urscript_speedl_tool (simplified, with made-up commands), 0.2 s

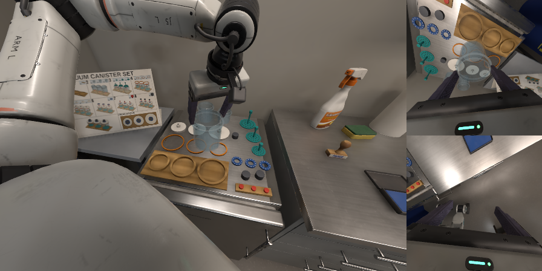R 442 234 -25, 0 100 0, 69 0 -72, 128. L 14 248 369, -14 91 39, -93 1 -36, 98. Base. Head 40 42. Camera 479, 0 67 74, 100 0 0

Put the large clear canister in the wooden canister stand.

right: speedl(in_tool([0.000, 0.000, 0.000, 0.00, 0.00, 0.00]), a=5)
right: rq_move(0)
left: speedl(in_tool([0.215, 0.007, 0.046, 0.00, 0.00, 0.00]), a=5)
left: rq_move(78)
set_base([0.000, 0.000, 0.00])
set_head([0.00, 0.00])
